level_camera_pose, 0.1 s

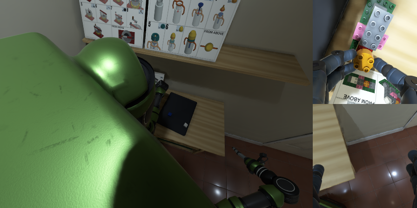R 586 751 58, 43 76 49, 83 -13 -54, 126, tips 0 -75 146, 12 74 147, -12 74 147. L -25 842 529, 0 100 1, -100 0 3, 24, tips 0 21 145, 12 -21 147, -12 -20 146. Base. Head 58 59. Camera 1805, 0 86 51, 100 0 0
R646688265543576549583487446126t500500500i500500500m500500500 L494710382500600501400500503024t500500500i500500500m500500500 B500500500 E500500

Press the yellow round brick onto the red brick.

R646688265543576549583488446126 L494712383500600501400500502009t500494498i500507498m500503499
